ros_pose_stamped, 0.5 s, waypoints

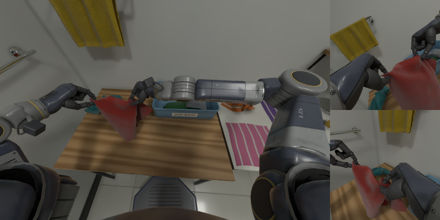R 421 137 268, -17 66 -73, 89 42 17, 0, tips 15 39 123, 16 56 125, 7 45 62, -10 43 56, -22 42 51. L 400 285 297, 46 -33 -82, -81 22 -55, 0, tips 15 -39 123, 16 -56 124, 6 -45 62, -10 -43 56, -22 -42 51. Base. Head 0 52. Camera 108 1 614, 61 0 -79, 0 -100 0
right_pose: {position: {x: 0.4206, y: 0.1374, z: 0.2679}, orientation: {x: -0.474, y: -0.800, z: -0.260, w: 0.259}}
right_gripper: {position: 0.0000}
right_thumb: {thumb_x: 0.0149, thumb_y: 0.0389, thumb_z: 0.1230}
right_index: {index_x: 0.0164, index_y: 0.0564, index_z: 0.1248}
right_middle: {middle_x: 0.0067, middle_y: 0.0447, middle_z: 0.0624}
right_ring: {ring_x: -0.0101, ring_y: 0.0426, ring_z: 0.0558}
right_little: {little_x: -0.0217, little_y: 0.0416, little_z: 0.0510}
left_pose: {position: {x: 0.4004, y: 0.2853, z: 0.2967}, orientation: {x: -0.557, y: 0.775, z: -0.284, w: 0.095}}
left_gripper: {position: 0.0000}
left_thumb: {thumb_x: 0.0147, thumb_y: -0.0386, thumb_z: 0.1227}
left_index: {index_x: 0.0162, index_y: -0.0564, index_z: 0.1240}
left_middle: {middle_x: 0.0064, middle_y: -0.0448, middle_z: 0.0624}
left_ring: {ring_x: -0.0101, ring_y: -0.0429, ring_z: 0.0558}
left_little: {little_x: -0.0218, little_y: -0.0416, little_z: 0.0510}
base: {forward: 0.0000, left: 0.0000, turn_left: 0.000}
head: {pan: 0.000, tilt: 0.908}

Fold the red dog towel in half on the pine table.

right_pose: {position: {x: 0.4049, y: 0.1371, z: 0.2916}, orientation: {x: -0.545, y: -0.779, z: -0.261, w: 0.168}}
right_thumb: {thumb_x: 0.0166, thumb_y: 0.0474, thumb_z: 0.1202}
right_index: {index_x: 0.0181, index_y: 0.0454, index_z: 0.1206}
right_middle: {middle_x: 0.0066, middle_y: 0.0448, middle_z: 0.0624}
right_ring: {ring_x: -0.0106, ring_y: 0.0421, ring_z: 0.0559}
right_little: {little_x: -0.0210, little_y: 0.0407, little_z: 0.0518}
left_pose: {position: {x: 0.3964, y: 0.2938, z: 0.2832}, orientation: {x: -0.625, y: 0.730, z: -0.260, w: 0.091}}
left_thumb: {thumb_x: 0.0158, thumb_y: -0.0460, thumb_z: 0.1201}
left_index: {index_x: 0.0171, index_y: -0.0482, index_z: 0.1210}
left_middle: {middle_x: 0.0063, middle_y: -0.0442, middle_z: 0.0633}
left_ring: {ring_x: -0.0102, ring_y: -0.0432, ring_z: 0.0554}
left_little: {little_x: -0.0211, little_y: -0.0409, little_z: 0.0513}
base: {forward: 0.0002, left: -0.0001, turn_left: 0.000}
